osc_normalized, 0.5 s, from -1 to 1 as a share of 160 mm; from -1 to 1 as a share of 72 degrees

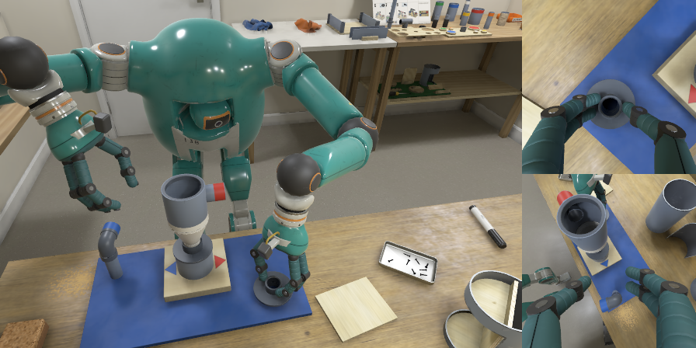R 562 -137 234, 17 41 -89, 92 -38 1, 48, tips 0 -34 146, 12 31 147, -12 31 147. L 637 127 42, 17 -16 -97, -70 -71 -1, 33, tips 0 27 145, 12 -20 147, -12 -26 146. Base. Camera 1040 42 612, -79 11 -60, 13 99 1

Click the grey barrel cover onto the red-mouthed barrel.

[-0.050, -0.235, -0.156, -0.001, -0.005, -0.422, 0.26, 0.000, 0.000, 0.000, 0.000, 0.006, 0.002, 0.000, 0.007, 0.000, 0.000, 0.000, 0.000, 0.000, 0.000, 0.000, 0.77, 0.000, -0.059, -0.016, 0.000, 0.050, -0.020, 0.000, 0.034, -0.010, 0.000, 0.000, 0.000]
